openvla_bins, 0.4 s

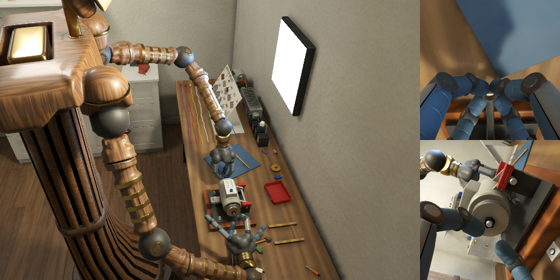R 115 353 1512, -15 -65 75, -44 72 54, 25, tips 0 -22 163, 146 0 157, 0 23 163, -146 0 158. L 64 180 1793, -1 85 53, 62 -41 67, 13, tips 0 13 176, 14 -1 174, 0 -20 178, -19 0 178. Base. Camera 2166, 2 -77 -64

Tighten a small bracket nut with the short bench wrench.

128 128 128 128 128 128 33 128 128 128 128 128 128 128 128 128 128 128 128 132 132 124 128 129 130 0 128 129 128 129 128 129 128 128 128 128 127 128 128 128 128
